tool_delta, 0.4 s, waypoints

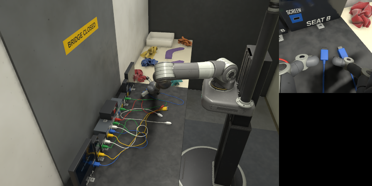R 19 1024 1461, -48 68 56, 69 -10 72, 29, tips 0 -27 157, 30 125 157, 0 25 160, -30 125 156. Camera 1047, -2 58 82, 100 3 0

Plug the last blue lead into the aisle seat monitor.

R490498510500500500501t500500500i500500500m500500500r500501500
